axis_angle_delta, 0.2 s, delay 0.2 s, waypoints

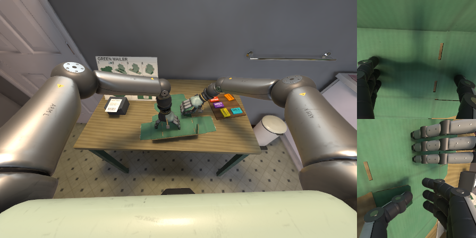R 637 -57 850, -8 70 -71, -7 71 70, 17, tips 0 -16 144, 23 18 147, 0 18 147, -23 18 147. L 548 54 817, 0 -1 -100, -7 100 -1, 126, tips 0 76 143, 23 -71 147, 0 -71 147, -23 -72 147. Base. Camera 126 -2 1459, 60 -2 -80, -3 -100 0

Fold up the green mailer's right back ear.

right position: 0.3 -2.2 1.2; rotation: 0.82 0.48 -0.31 0.4; gripper: 2.3; thumb: 0.0 -0.8 0.2; index: 0.0 0.0 0.0; middle: 0.0 0.0 0.0; ring: 0.0 0.0 0.0
left position: -0.4 0.0 -1.6; rotation: 0.74 0.54 -0.40 0.9; gripper: 11.3; thumb: 0.0 -0.7 0.3; index: 0.0 0.3 0.1; middle: 0.0 0.3 0.1; ring: 0.0 0.3 0.1
base: 0.0 0.0 0.1
